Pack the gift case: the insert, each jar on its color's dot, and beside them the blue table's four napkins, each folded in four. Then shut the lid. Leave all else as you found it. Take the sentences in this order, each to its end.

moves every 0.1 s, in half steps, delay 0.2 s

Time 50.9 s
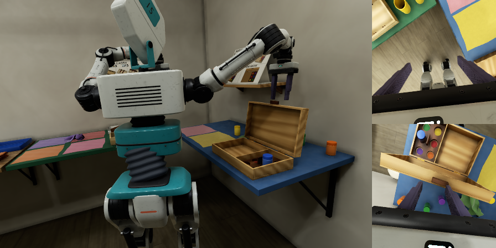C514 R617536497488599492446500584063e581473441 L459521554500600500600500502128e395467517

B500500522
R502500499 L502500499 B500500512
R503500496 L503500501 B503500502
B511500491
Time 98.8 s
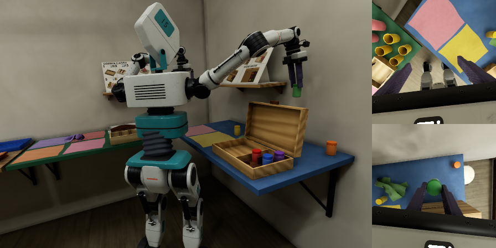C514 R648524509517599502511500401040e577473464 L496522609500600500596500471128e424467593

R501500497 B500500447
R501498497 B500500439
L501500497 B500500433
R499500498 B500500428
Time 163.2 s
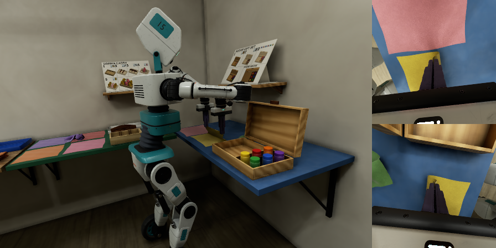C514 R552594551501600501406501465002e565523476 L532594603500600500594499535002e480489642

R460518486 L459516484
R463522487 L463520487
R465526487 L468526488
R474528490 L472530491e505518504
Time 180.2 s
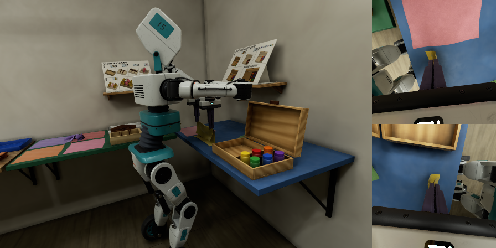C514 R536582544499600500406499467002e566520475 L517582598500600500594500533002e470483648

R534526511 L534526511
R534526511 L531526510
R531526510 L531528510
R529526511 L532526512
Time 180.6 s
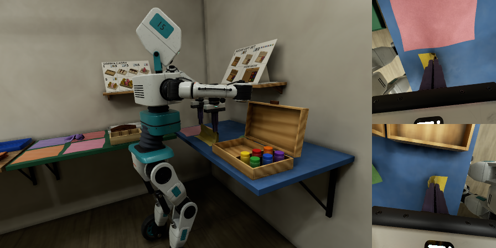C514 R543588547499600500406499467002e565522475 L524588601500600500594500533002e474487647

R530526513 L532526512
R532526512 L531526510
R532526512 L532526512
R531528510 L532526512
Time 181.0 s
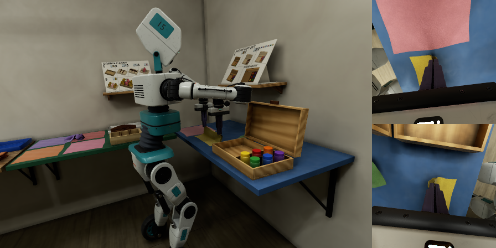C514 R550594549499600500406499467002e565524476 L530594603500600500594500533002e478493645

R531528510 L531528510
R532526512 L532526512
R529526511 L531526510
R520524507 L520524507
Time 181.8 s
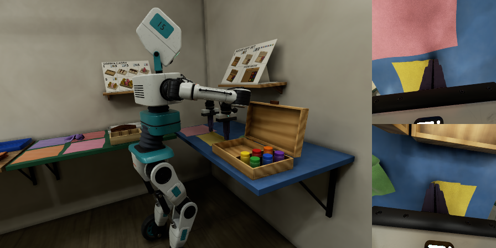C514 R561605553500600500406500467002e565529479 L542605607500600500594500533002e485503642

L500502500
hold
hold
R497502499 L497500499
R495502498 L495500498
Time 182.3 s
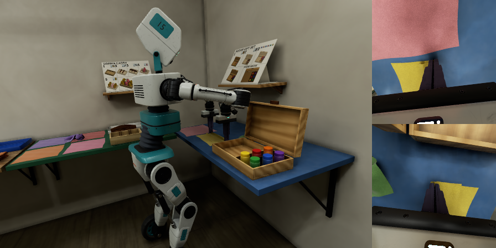C514 R561607553500600500406500467002e565530478 L542607607500600500594500533002e485504642

R491502496 L495500498
R488500495 L492500498
R487500493 L489500497
R485500494 L488500495
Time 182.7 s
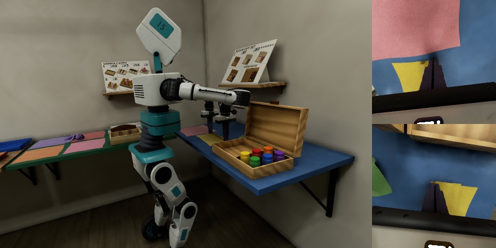C514 R560607553500600500406500467002e565530478 L541607607500600500594500533002e485504642

R483500494 L488498495
R483500494 L486498496
R483500494 L486500496
R484500495 L486500496
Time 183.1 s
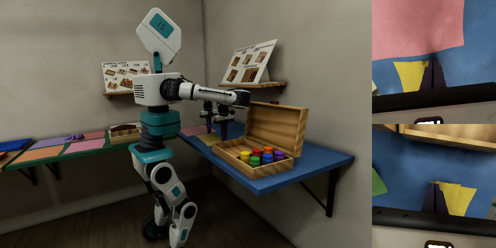C514 R557607551500600500406500467002e564530477 L538607606500600500594500533002e484503643

R483500494 L488500495
R483500494 L488500495e499490498
R485500494 L489500497
R488500495 L492500498
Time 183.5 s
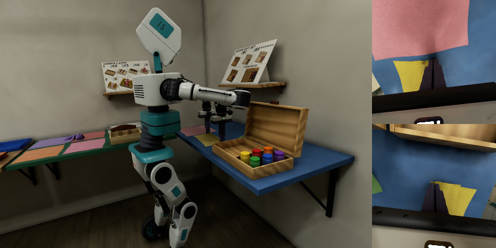C514 R553607550500600500406500467002e564530476 L535607605500600500594500533002e483502644

R492500498 L492500498
R495500498
L497500499
hold
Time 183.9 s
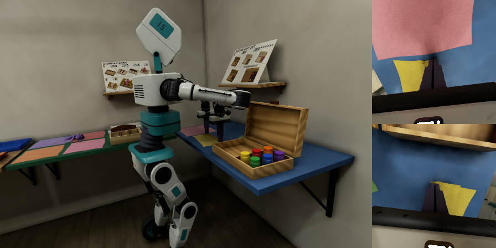C514 R550607549500600500406500467002e564531476 L533607604500600500594500533002e483500644

hold
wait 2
R500502500 L500504500
L500506500
R500504500 L500506500
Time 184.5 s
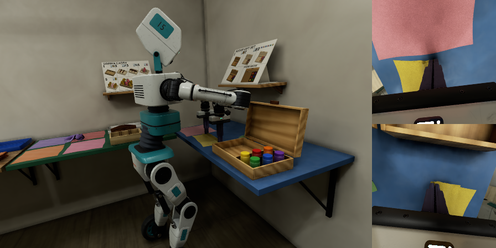C514 R550607549500600500406500467002e564531476 L533607604500600500594500533002e483500644

L500504500
R499502498 L500504500
L500504500
L500504500
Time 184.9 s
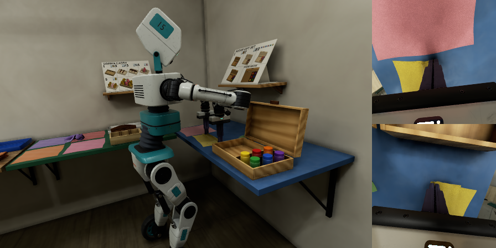C514 R550607549500600500406500467002e564531476 L533608604500600500594500533002e483501644

R500504500 L500506500
hold
R499504498498500501510 L500504500500500500510
R496504497500500500507 L497504499500500500507
R494504497500500500512 L495504498500500500511
R494504497 L492504498
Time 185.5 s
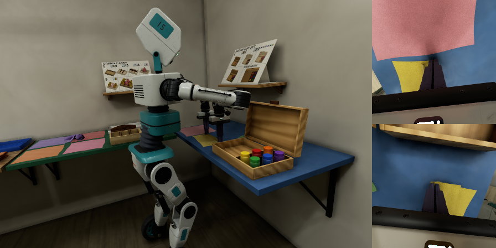C514 R550607549500600500406500467002e564531476 L533609604500600500594500533002e483501644

R495500498499500498507 L492502498501500502506
R495498498
R495498498500500500516 L495502498500500500513
R495500498 L494502497
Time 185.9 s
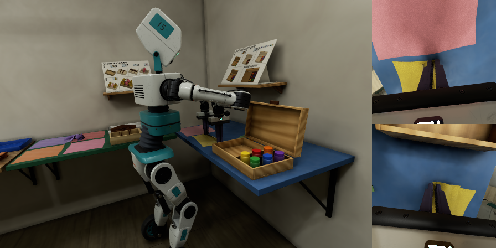C514 R548608548500600500406500467008e564531475 L532609603500600500594500533009e483501644

R495500498500500500506 L495504498500500500504
R495500498 L495504498
R495500498500500500505 L493504499500500500505
R495500498 L493504499
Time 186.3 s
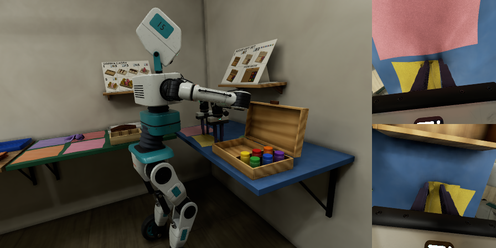C514 R547608548500600500406500467030e564531475 L531609603500600500594500533026e483501644

R495502498500500500506 L492504498500500500505
R494502497
R494502497500500500505 L495506498501500502504
R495502498 L492506498
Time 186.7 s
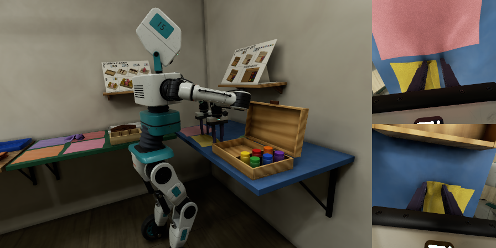C514 R546608548500600500406500467041e564532475 L530609603500600500594500533035e482500644

R497504499
R497504499 L496504500
hold
hold
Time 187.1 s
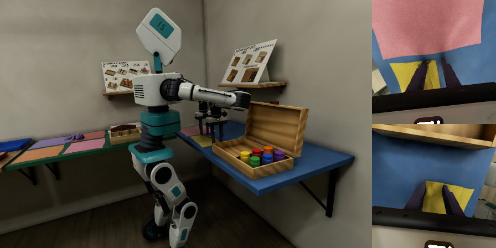C514 R545608547500600500406500467046e564532475 L529609602500600500594500533039e482500644

hold
R500498500 L497500499
R500494500 L497496499
R500490500 L500490500
R500488500 L500482500
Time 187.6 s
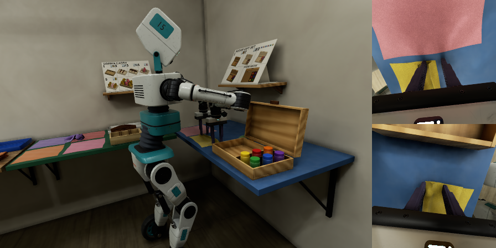C514 R545608547500600500406500467046e564532475 L529609602500600500594500533039e482500644

R501484502 L500476500
R501482502 L499476498500500500504
R500482500 L493482495
R497484499498500501495 L485490490500500500508
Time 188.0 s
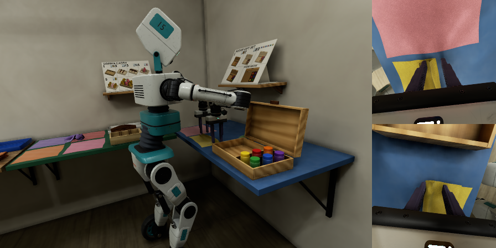C514 R545605547500600500406500467046e564531475 L528604602500600500594500533039e481498645

R493488499 L480496486
R488496500500500500494 L480500484498500501503
R490504499 L480504486
R493512499 L484506488500500500500
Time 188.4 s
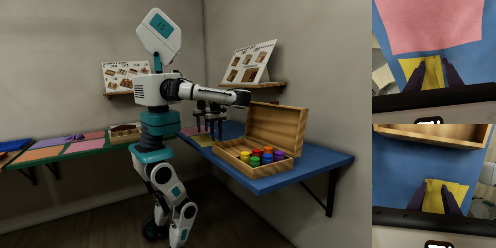C514 R544602547500600499406500467040e564530475 L525602600500600500594500533050e480496645

R497514499 L489512492
R500514500 L495516496
R500510500 L499514498
R500506500 L501510502
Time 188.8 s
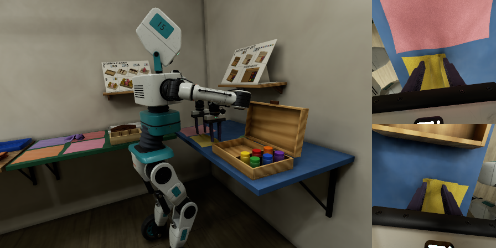C514 R542604547500600500406500467040e564531476 L522604598500600500594500533050e480496645

R500504500 L501506502
hold
hold
hold
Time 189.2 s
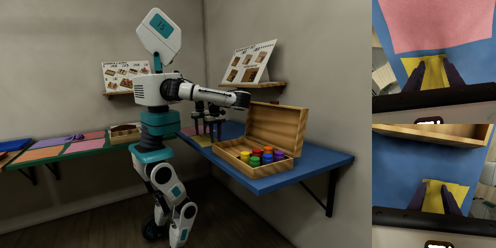C514 R542606547500600500406500467040e564531476 L522606598500600500594500533050e481497645

hold
R500502500 L500502500
hold
L500502500
R500502500 L500504500
R500504500
R500504500 L500504500
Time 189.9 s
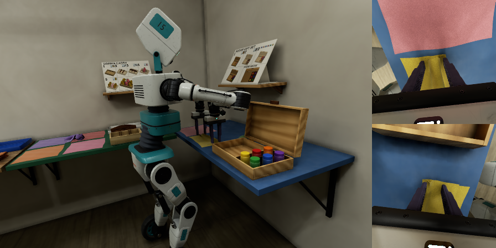C514 R542606547500600500406500467040e564532476 L522607598500600500594500533050e481497645

R500504500 L500504500
R500504500 L500504500
R500504500 L500504500
R500504500500500500504 L497504499500500500505
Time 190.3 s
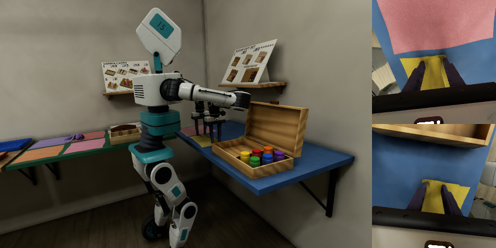C514 R542607547500600500406500467040e564532476 L522607598500600500594500533050e481498644

R497504499 L497504499
R495504498500500500507 L495504498500500500510
R495504498 L494504497
R496504497500500500504 L494506497500500500515
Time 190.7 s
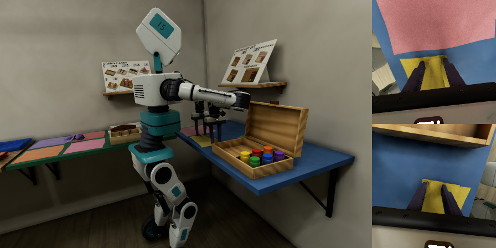C514 R542608547500600500406500467041e564532476 L522608598500600500594500533050e481498644

R497502499 L495506498
R497502499500500500503 L495504498500500500505
R496502500 L495504498
R495502498500500500504 L495504498500500500505
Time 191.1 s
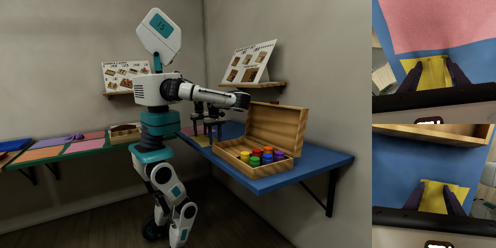C514 R541608546500600500406500467051e564533475 L521609597500600500594500533065e481498644

R496504497 L492504498
R496504497500500500503 L492504498498500501505
R496502497 L494506497
R496502497500500500504 L495506498500500500506
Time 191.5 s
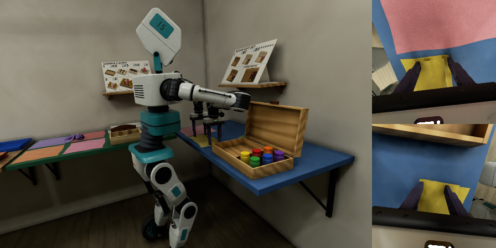C514 R541609546500600500406500467057e564533475 L520609597500600500594500533075e481498644

R496504497 L492504498
R496504497500500500504 L492504498500500500505
R495504498 L494504497
R496502497 L495504498
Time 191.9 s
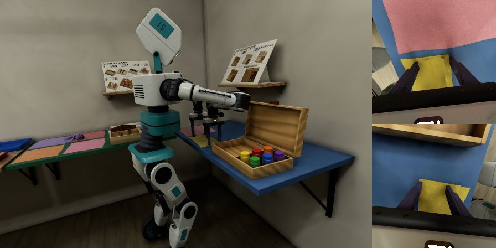C514 R540609546500600500406500467064e563533475 L519609596500600500594500533085e481498645

hold
hold
hold
R500494500 L500500500
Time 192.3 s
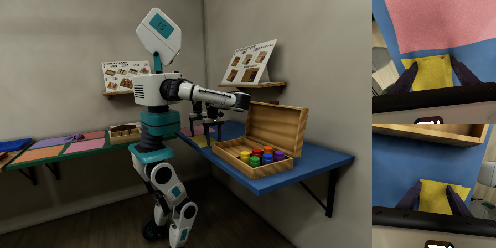C514 R539609546500600500406500467068e563533475 L518609596500600500594500533090e481498645

R500482500 L500496500
R501470502500500500500 L500488500
R501464502500498500497 L500480500
R497468504500492500497 L500476500
R495478507500482500500 L502472503500500500497
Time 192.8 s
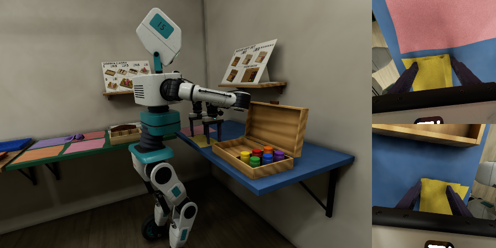C514 R539605546500600500406500467068e564532475 L518608596500600500594500533090e480497645

R492484511500474500500 L503472510500502500500
R492488514500470500497 L504472516500504500500
R491490517498470501500 L508474523500506500496
R493490516498470501497 L509476529500506500492
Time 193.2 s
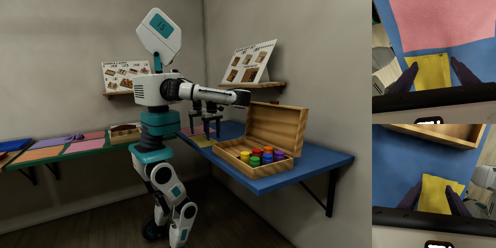C514 R538600547500600500411500455065e565529477 L518602597500600500594500533087e478494646

R492490514500468500500 L511478533500508500500
R492490514500468500500 L510480534500508500495
R490490515500470500500 L510480531500508500500
R490490515501470502496 L510478531500508500496
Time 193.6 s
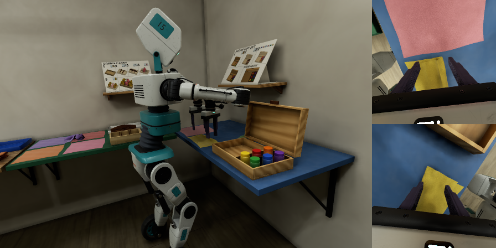C514 R536597550500600499424500435059e565528482 L520596603500600500596500528079e473492649

R492490514501470502500 L511478533500508500500
R492490514500468500497 L511480533500508500496
R492490514500468500500 L510480534500506500500
R490492515500470500500 L510480534500506500495
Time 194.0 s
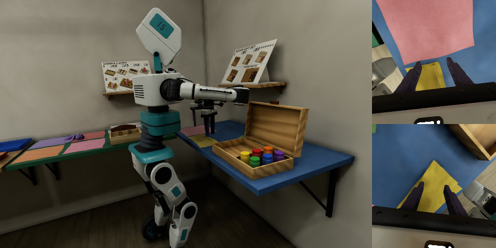C514 R534595554499600500441499419055e566527485 L522592610500600499598500522070e469491652

R490492515500470500500 L510480531502508499500e490490503
R492492514500470500500 L514480529502508499497
R491496517500470500500 L518482529500508500500
R487502519500470500497 L521484529500506500497
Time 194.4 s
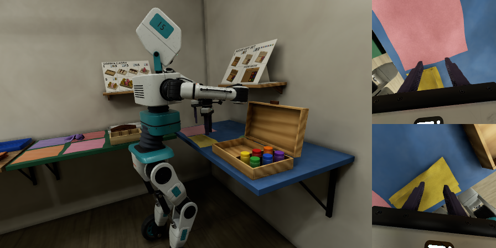C514 R532593557500600500462500408052e566526490 L524587617500600500599500516061e466490654

R486504520500468500500 L524488526500506500500
R487504519500468500500 L527490524500506500497
R487506519500470500500 L528490525501506502500
R486508520500470500500 L530488525500506500497
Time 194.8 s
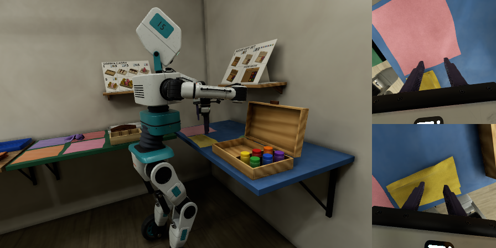C514 R529593561500600499485499401052e566525495 L529583623501600499599500511055e465490655

R485508518500468500500 L530488525500506500500
R485506518501468502500 L530490525502506499497
R486506520501470502500 L529490523502506499500
R487506519500470500500 L529490523500506500500
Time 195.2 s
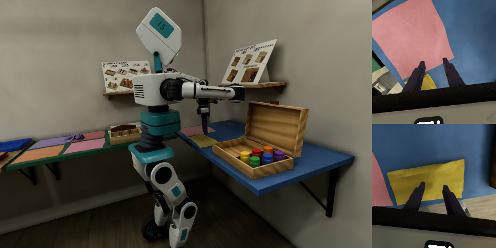C514 R526594565500600499509499400049e565526501 L535581629500600499600500507049e468492654

R490512515502474499500 L528490521500504500500
R492520511502480499500 L524492519502504499497
R494530506500490500500 L520494516502504499500
R497536504 L515494514
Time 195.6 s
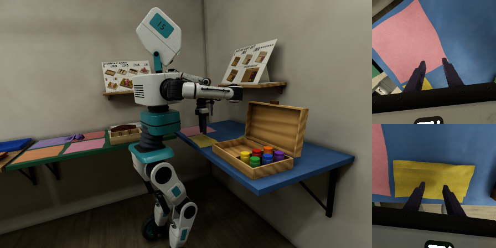C514 R524596569500600500530500405049e564526505 L541579634500600499600500502046e471493652

R500534500 L510496510500502500500
R499524498 L508496507
R500512500
L503500501
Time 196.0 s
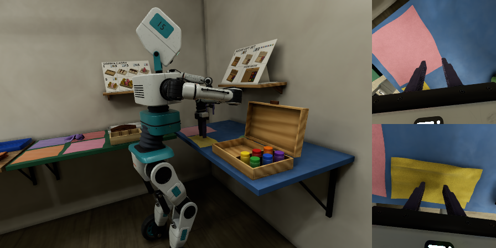C514 R523603569500600499535499406049e563530507 L545578637500600500600500500043e473494651

hold
L500500500
hold
R502502499
R501504497
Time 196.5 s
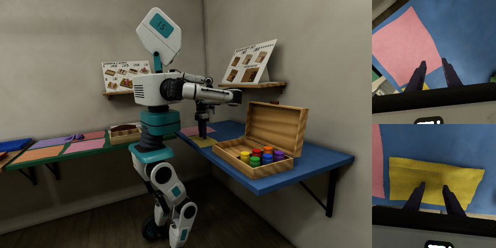C514 R523605569500600500535500406049e563531506 L545577637500600500600500500043e473494650

hold
R500502500
R500504500
R500506500
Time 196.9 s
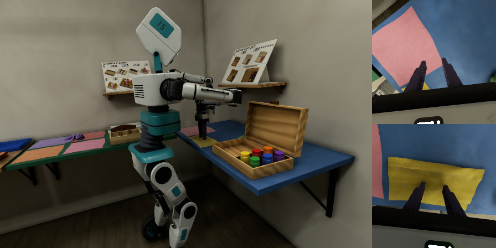C514 R523605569500600500535500406049e563531506 L545577637500600500600500500043e473494651

R500504500
R500502500
R500504500
R500506500
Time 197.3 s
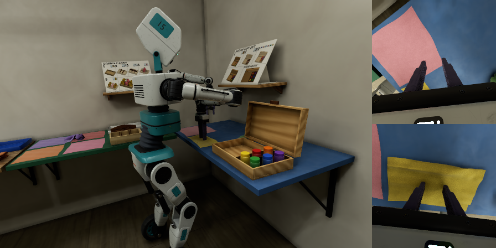C514 R523606569500600500535500406049e563531506 L545577637500600500600500500043e473494651

R500506500
hold
R500502500
R500504500
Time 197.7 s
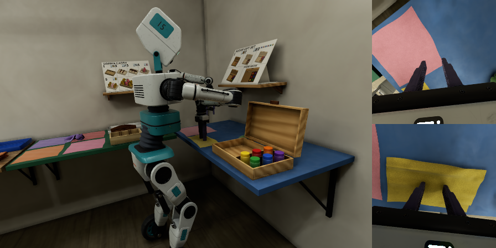C514 R523607569500600500535500406049e563532506 L545577637500600500600500500043e473494651

R500506500
R500508500
hold
R500502500500500500497
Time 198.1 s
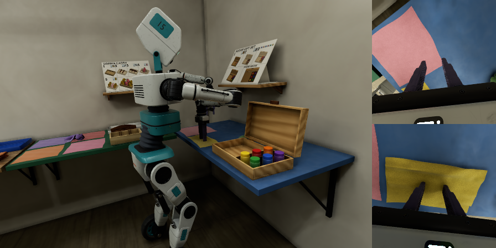C514 R523608569500600500535500406049e563532506 L545577637500600500600500500043e473494651

R500504500500500500495
R500506500
hold
R500508500
hold
R499506498500500500497
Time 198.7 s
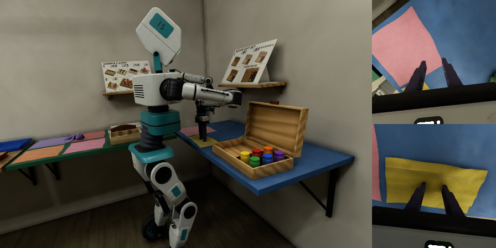C514 R523609569500600500535500406044e563533506 L545577637500600500600500500043e473494651

R499506498500500500497
R499506498498500501495
hold
hold
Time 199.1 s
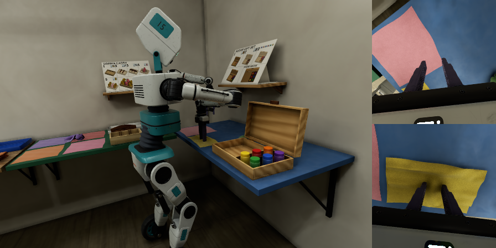C514 R523609569500600500535500406041e563533506 L545577637500600500600500500043e473494651

R501508497
hold
hold
R501506497499500498496
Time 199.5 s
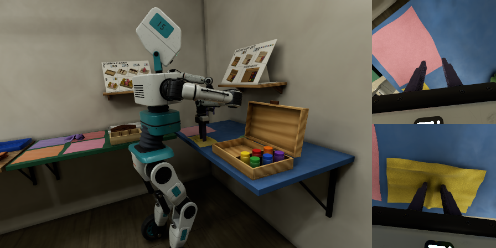C514 R523609569500600500535500406037e563533506 L545577637500600500600500500043e473494651

hold
R500508500500500500495
hold
R501508497498500501496
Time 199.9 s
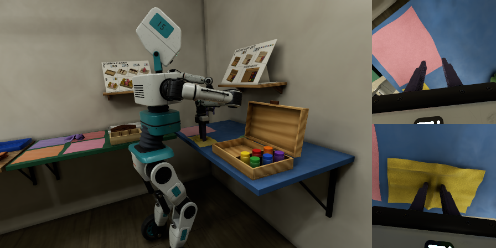C514 R523609569500600500535500406033e563533506 L545577637500600500600500500043e473494651

hold
R499506498500500500496
hold
R501508497498500501495
